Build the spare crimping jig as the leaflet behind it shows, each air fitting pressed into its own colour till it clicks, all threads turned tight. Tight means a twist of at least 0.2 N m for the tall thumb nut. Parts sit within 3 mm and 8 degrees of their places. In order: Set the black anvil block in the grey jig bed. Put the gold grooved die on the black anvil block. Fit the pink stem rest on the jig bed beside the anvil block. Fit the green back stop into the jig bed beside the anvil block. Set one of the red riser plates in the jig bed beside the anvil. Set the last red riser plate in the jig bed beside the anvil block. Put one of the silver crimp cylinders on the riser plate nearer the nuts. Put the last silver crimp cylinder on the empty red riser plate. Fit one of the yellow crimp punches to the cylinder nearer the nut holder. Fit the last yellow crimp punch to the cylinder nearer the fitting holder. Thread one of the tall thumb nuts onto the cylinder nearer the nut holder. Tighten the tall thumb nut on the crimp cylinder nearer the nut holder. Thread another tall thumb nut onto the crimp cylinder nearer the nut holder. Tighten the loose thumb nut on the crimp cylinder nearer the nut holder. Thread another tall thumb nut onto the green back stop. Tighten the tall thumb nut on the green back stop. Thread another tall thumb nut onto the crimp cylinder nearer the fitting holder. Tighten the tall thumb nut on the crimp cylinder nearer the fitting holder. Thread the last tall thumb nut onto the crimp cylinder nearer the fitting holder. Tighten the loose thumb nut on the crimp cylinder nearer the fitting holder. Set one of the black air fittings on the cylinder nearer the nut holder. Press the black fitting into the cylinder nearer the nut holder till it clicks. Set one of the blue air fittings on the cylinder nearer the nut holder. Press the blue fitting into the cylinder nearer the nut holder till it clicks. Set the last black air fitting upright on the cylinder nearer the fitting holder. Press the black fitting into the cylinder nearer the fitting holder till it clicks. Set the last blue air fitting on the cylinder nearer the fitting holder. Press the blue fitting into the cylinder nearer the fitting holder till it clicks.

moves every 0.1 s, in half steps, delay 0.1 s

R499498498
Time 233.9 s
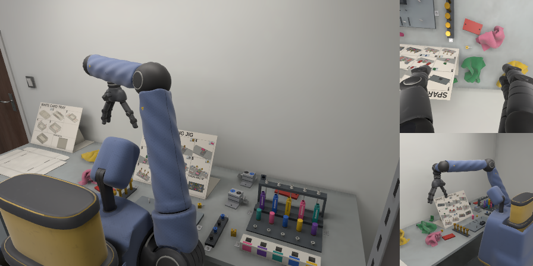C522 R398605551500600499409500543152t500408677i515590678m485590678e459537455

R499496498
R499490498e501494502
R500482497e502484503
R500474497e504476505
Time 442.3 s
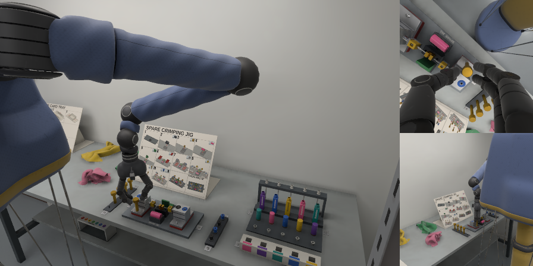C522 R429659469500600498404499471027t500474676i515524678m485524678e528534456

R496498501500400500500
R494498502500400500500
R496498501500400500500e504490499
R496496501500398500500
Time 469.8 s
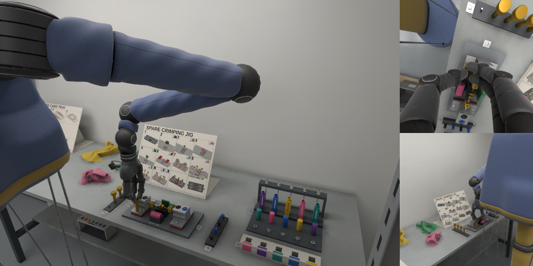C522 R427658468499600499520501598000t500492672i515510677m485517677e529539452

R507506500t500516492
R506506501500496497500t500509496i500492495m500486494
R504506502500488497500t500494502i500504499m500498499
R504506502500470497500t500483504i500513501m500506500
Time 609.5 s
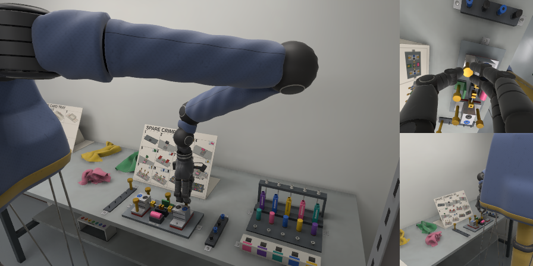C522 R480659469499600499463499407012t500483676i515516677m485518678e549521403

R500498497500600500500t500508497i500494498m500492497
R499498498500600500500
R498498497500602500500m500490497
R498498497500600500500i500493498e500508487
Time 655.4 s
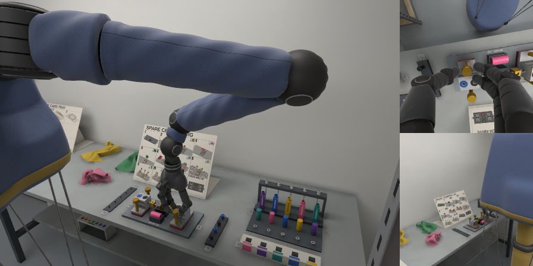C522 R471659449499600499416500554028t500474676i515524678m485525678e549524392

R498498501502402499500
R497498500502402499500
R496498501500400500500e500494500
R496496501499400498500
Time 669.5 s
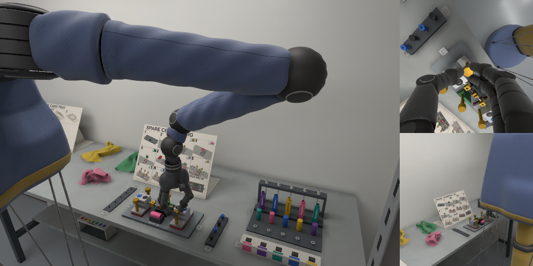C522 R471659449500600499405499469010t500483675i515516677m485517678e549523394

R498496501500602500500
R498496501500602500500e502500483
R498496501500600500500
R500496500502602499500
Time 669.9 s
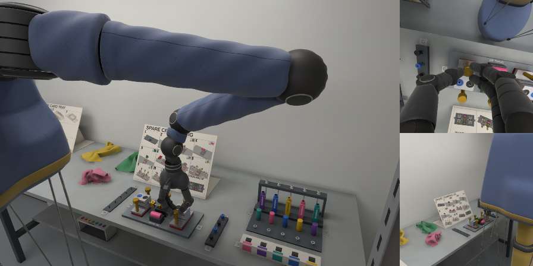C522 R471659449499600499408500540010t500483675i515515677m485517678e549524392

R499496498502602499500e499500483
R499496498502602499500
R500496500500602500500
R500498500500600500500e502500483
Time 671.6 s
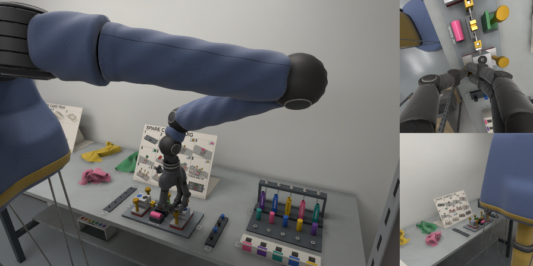C522 R470658449498600499571502571000t500491672i515507674m485516677e549526390

R503498490t500480506i500521505m500510501
Ri500522505m500508501
R506494495500490497500t500496500i500522505
R503488498500470497500t500501499i500509502m500501500
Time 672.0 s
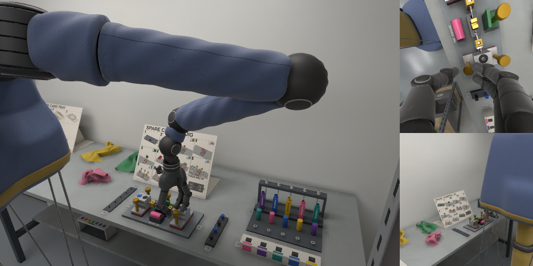C522 R470658448499600499570502571031t500472677i515525678m485526678e549526390

R497482500499452498500i500498500m500498500e502486503
R493478500499442498500i500494499m500498500e502484503
R493482500499454498500t500501500
R497490500
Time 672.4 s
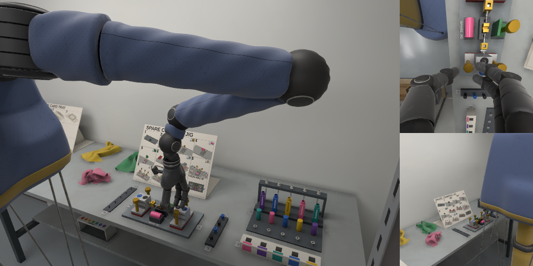C522 R470654448500600499542501591030t500473676i515527678m485525678e549524390

R499498498500496500500i500498500
R499498498i500499500
Ri500499500m500499500
R502486499500500500500t500501500i500499500
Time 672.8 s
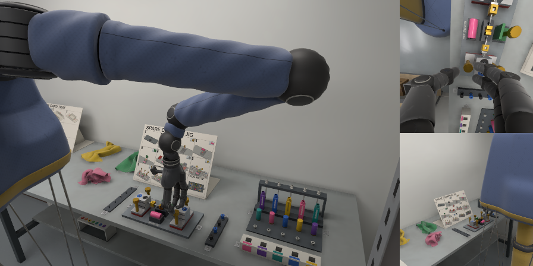C522 R470654448500600499538501593028t500474676i515525678m485525678e549523390

R508472494500498500500t500508498i500493498m500493498
R529468482500496500500t500504500i500496500m500496500
R557478466500494500500t500507498i500494498m500494498
R582496452500492500500t500516494i500487496m500487496
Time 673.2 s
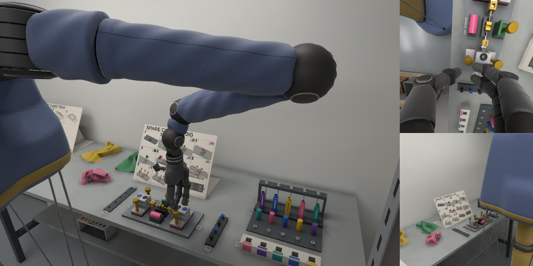C522 R475649446499600499536501593019t500479676i515520677m485520677e550520385

R597516446502492499500t500504499i500497499m500497499
R598532447502492499500t500509497i500492498m500492498
R590542453502490499500t500490504i500507503m500507503
R572548462502492499500
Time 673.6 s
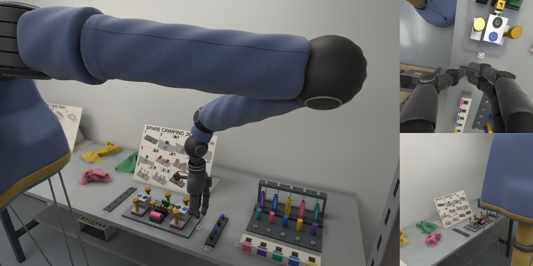C522 R495654435499600500530501595002t500488673i515513675m485513675e548516359

R551550471500494497500
R528546484e499500496
R510538493
R502524499
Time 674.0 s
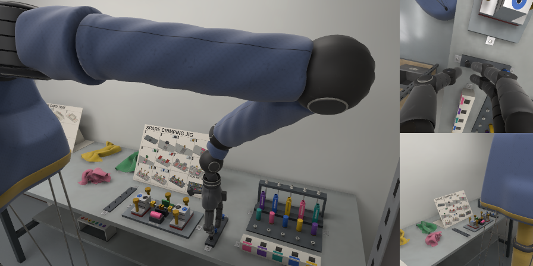C522 R505665430500600500526500596018t500479676i515519678m485519678e546515352

R495510496500498500500
R496500498
hold
hold
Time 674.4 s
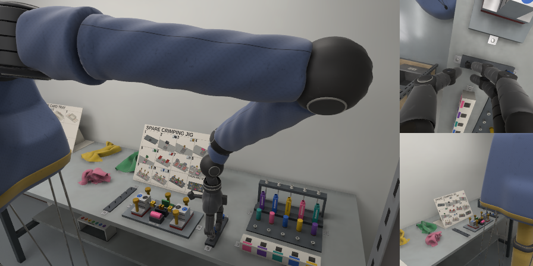C522 R505667430500600500526500597018t500479676i515520678m485519678e546516353

hold
hold
R498496501
hold
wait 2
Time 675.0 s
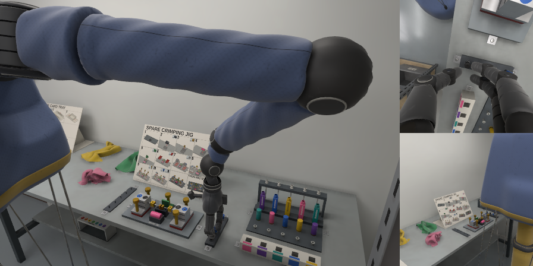C522 R505667430500600500526500597018t500479676i515520678m485519678e546516353

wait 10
R498512497501500502500
R496526495
R496528495500500503500
R496520498
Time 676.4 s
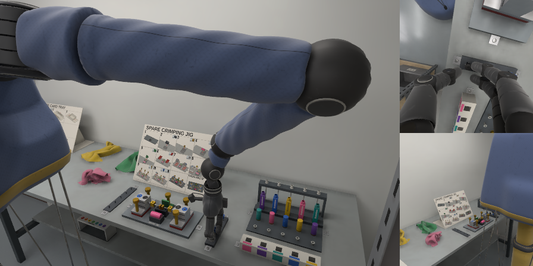C522 R505671430499600500526500597018t500479676i515520678m485519678e547517354

R497510500
hold
hold
Rt500503500i500496500m500496500
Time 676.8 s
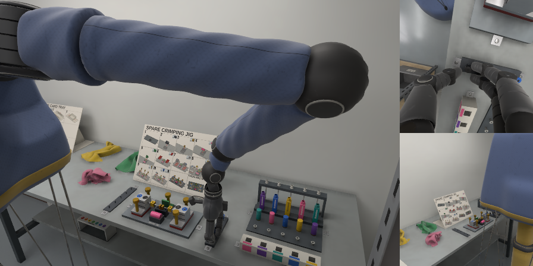C522 R505673430498600500526501597018t500479676i515520678m485519678e547518356

R499498498t500504500i500495500
Rm500495500
Rt500504500i500495500m500495500
Rt500504500i500495500m500495500
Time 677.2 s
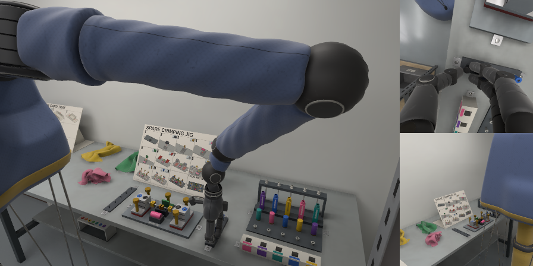C522 R505673430498600500526501597011t500482676i515516678m485515678e547518355

Rt500499500i500501500m500495500
Ri500501499m500495500
Rm500495500
Rt500504499i500495499m500499499
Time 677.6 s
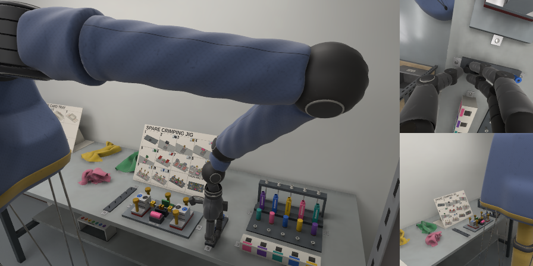C522 R505673430498600500526501597008t500482676i515516678m485510678e547518355

Rt500510497i500491498m500496498
Rt500515495i500487496m500493496
Rt500514494i500487495m500493496
Rt500512495i500485494m500494497
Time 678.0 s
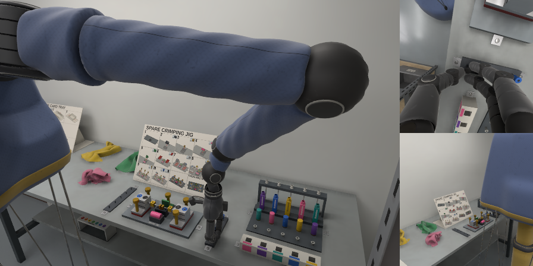C522 R505673430498600500526501597000t500487675i515515679m485504675e547518355

hold
Rt500510496i500484494
hold
hold
R496474501502498499500
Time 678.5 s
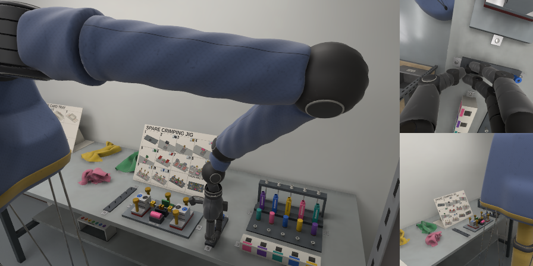C522 R505673430498600500526501597000t500487675i515515679m485502674e547518355

R491450505502492499500
R471430518500478500500
R447420536499464498500
R426418555499450498500
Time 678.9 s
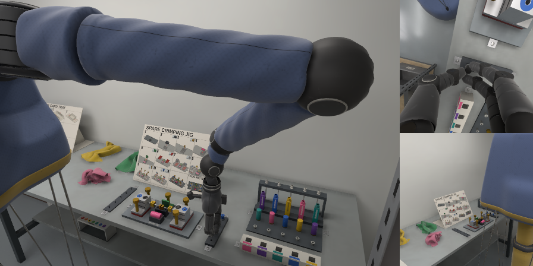C522 R503665431498600501519500598000t500487675i515515679m485502674e546516353

R410422567499440498500e518498589
R399432572497434500500e520502621
R395440576499430498500e515506640
R393454575499430498500e506516649
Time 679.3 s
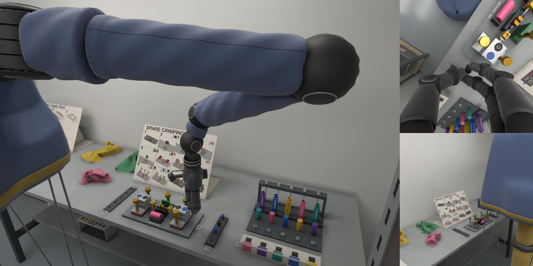C522 R486649444499600500479500598000t500487675i515515679m485502674e549516370

R396466572499432498500e498524648
R396478572500436500500e486524652
R396488572500438500500t500509496i500483493e478520655
R398500571500440500500e467522654
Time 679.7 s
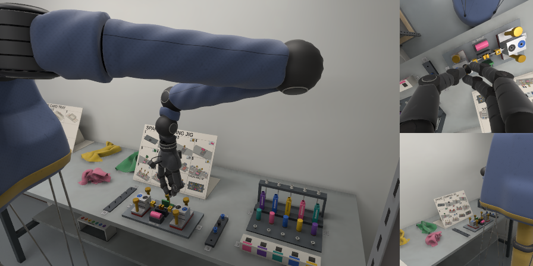C522 R465642459500600500435500576000t500487675i515515679m485502674e549520404

R401514568500444500500e459530643
R408526564500450500500e453528632
R422536553500458500500e454522611
R444542538502468499500e465526572
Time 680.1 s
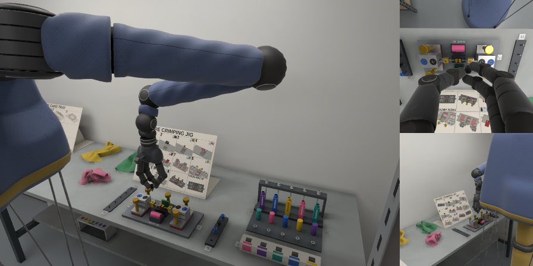C522 R445645473500600500410500543000t500487675i515515679m485502674e539525437

R471544518503480500500e483530523
R488534504501490502500
R496516498
hold
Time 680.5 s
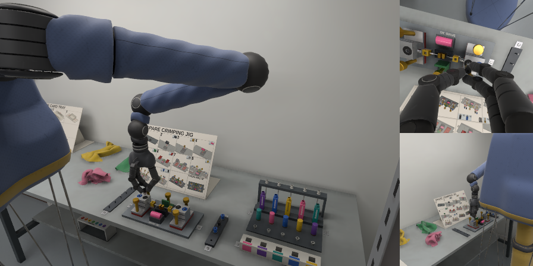C522 R438654479500600500404500527000t500487675i515515679m485501674e533530448

R497498500
hold
hold
hold
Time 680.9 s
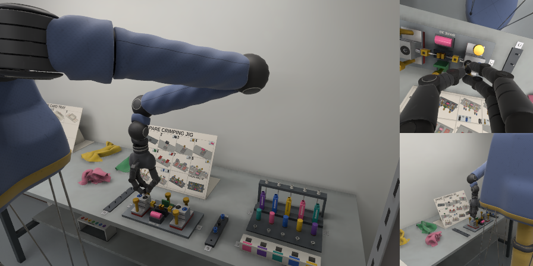C522 R438655479500600500404500527000t500487675i515515679m485501674e533531448

hold
hold
R496500498
R496504498497500500500t500508497i500482492
R497504500
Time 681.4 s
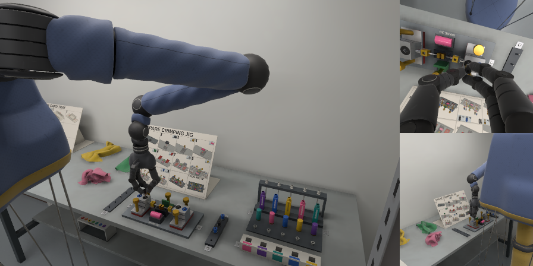C522 R438655479500600500404500527000t500487675i515515679m485501674e533531448

R497504500
R499506498
R498508497
R499506498
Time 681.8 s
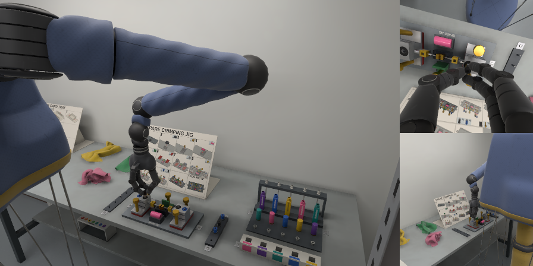C522 R438656479500600499404500527000t500487676i515514678m485501674e533532449

R497506500
hold
R497502500
hold
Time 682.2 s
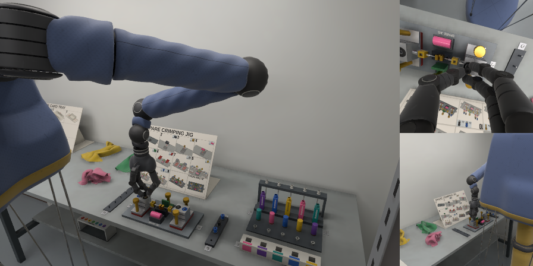C522 R437658478500600499404500527000t500487676i515514678m485501674e533533448

hold
hold
Rt500505499i500491497m500499500
Rt500499500i500499500m500499500
R497496500t500498500i500501500m500502500
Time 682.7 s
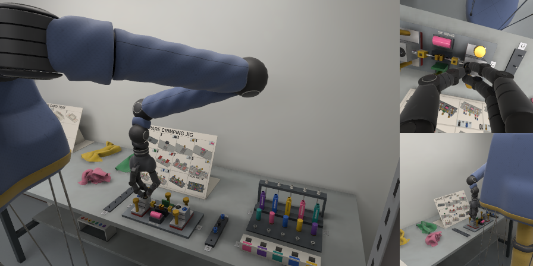C522 R437658478500600499404500527000t500487676i515514678m485501674e533533448

Rt500497500i500502500m500503500
Rt500496500i500503499m500505500
Ri500503499
Rt500499500m500503500
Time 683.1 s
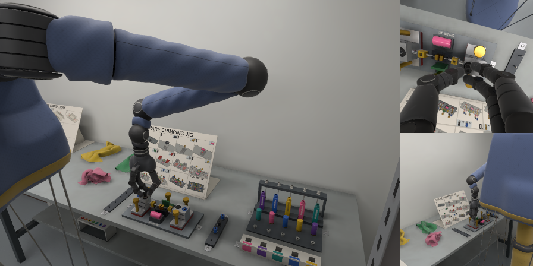C522 R437658479500600499404500527005t500484676i515518679m485504674e533533448

hold
Rm500504501
Rt500499500i500499500m500508502
Rm500510503
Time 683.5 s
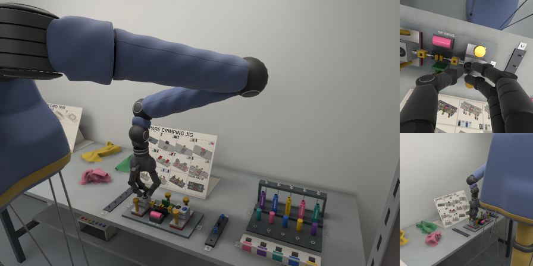C522 R437658479500600499404500527008t500482676i515520678m485507674e533533448

Rt500498501
R499490498m500506502
R499478498m500503501
R493472500499500498500e499476511
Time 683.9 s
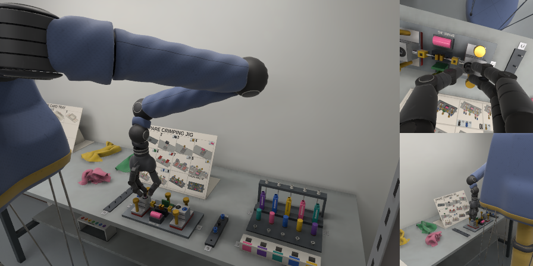C522 R438657478500600499404500527015t500481677i515519678m485516677e533533448

R486474501498500494500e483468543
R477484500495500486500e462470582
R470494500494500482500e436476610
R466500501493500478500
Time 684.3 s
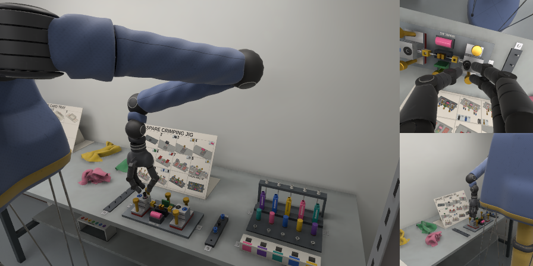C522 R436653479504600498404505527015t500480677i515519678m485518677e529528458

R467502503493498478500
R466504501493498478500e408500606
R474506500495500484500e420484587
R486506498498500491500m500501501e453476551
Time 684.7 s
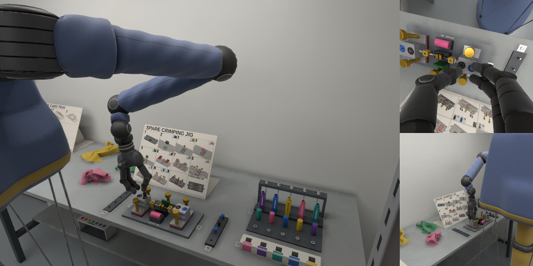C522 R430654479519598493406520526015t500480677i515519678m485518678e511526482

R496510498e490496510
R499514498e506522488
R499518498e508530484
R499522498e508528484
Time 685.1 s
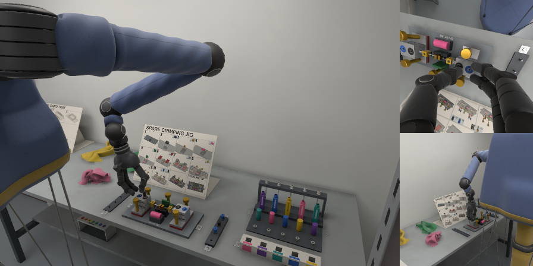C522 R429655479523597492407524526015t500481676i515519678m485519678e504525488

R497524500t500499501
R497522500500500503500
R499516498t500499502
R500508497
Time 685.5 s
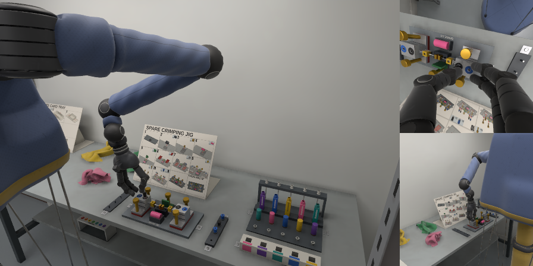C522 R429656479525596492407526526017t500480675i515519678m485519678e503527489

R506496498502500509500
R512484499504500515500t500499502
R520482497506500521500
R528482494508500524500t500501499
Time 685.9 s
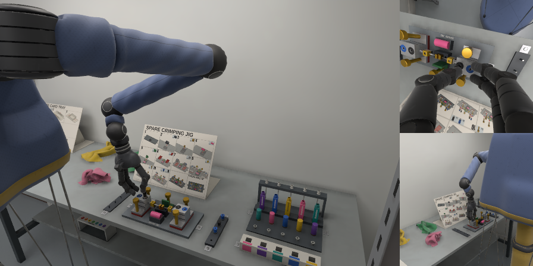C522 R430655479521597492406523526017t500479677i515519678m485519678e508526485

R529488495508500524500t500501499
R525496496507500522500
R519504498505502519500
R511512501504502512500
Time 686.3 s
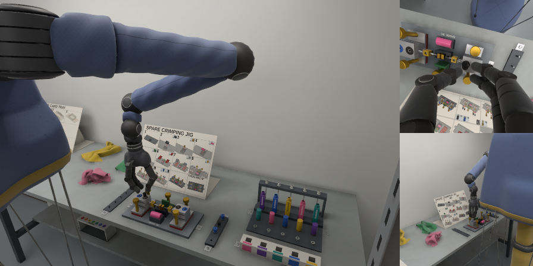C522 R436653479505600497404506527016t500480677i515519678m485519678e527523462

R503518500
R497522500
R496520498
R497510500
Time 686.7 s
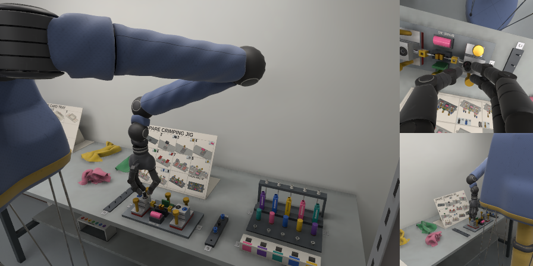C522 R437657479500600499404500528016t500480677i515519678m485519678e531526454

R499502498
hold
hold
Rt500504500i500496500m500495499
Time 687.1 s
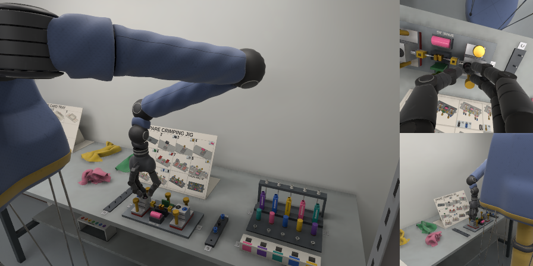C522 R437659479500600499404500528016t500480677i515519678m485519678e531528453

Rt500505500i500495500m500494500
Rt500505500
Rt500505500i500501500m500495500
Rt500501500m500494500
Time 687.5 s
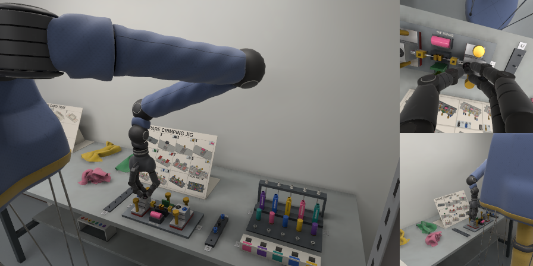C522 R437658479500600499404500528009t500484677i515517679m485515679e531528453

Rm500493499
Rt500501499i500499499m500496499
Rt500514494i500488496m500489495
Rt500527486i500478491m500480489
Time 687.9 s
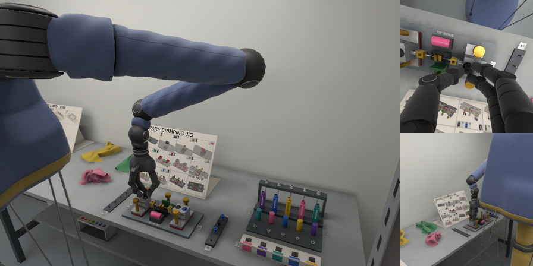C522 R437658479500600499404500528007t500485677i515518678m485511679e531528453

Rt500535479i500471487m500473485
Rm500481489
R494494499t500531481i500470486
R493492500m500486492e503488500
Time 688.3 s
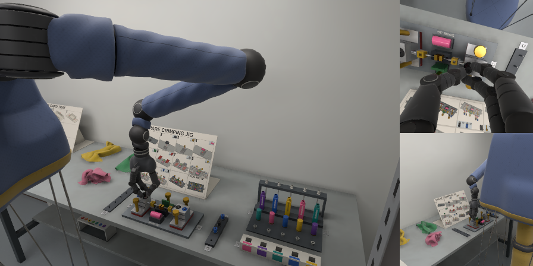C522 R438659479500600499404500528000t500490675i515517678m485499673e531528453

R493490500e503490498
hold
hold
hold
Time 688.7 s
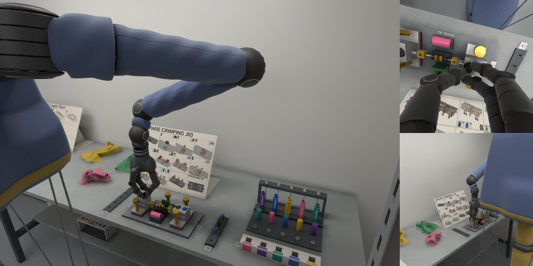C522 R438659479500600499404500528000t500490675i515517678m485499673e531527454

Rt500516492i500484494m500493496
R493494500t500499500i500499500m500499500
Rt500499500i500501500m500501500
Rt500498500i500503500m500503500
Rt500498499i500504500m500504500
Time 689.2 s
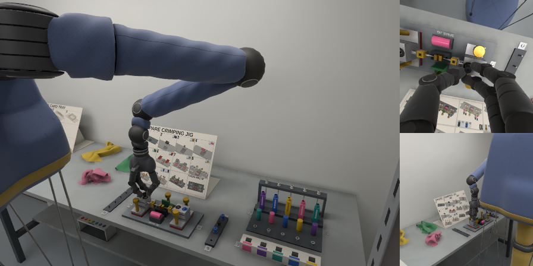C522 R437658479500600499404500528000t500487676i515518679m485499673e531527454

R497492500t500495500i500506500m500512502
R499474498t500493500i500503500m500515504
R502454496500502500500i500499500m500514504
R521446484500514500500m500510503
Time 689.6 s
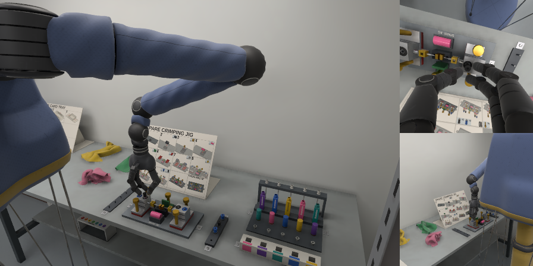C522 R437655479500600499404500528014t500481676i515523678m485511675e532525454

R547450469500528500500m500506502e541458425
R576462454500542500500e555462385
R594476445500550500500t500500501e559472354
R602488439500556500500m500501500e554478337
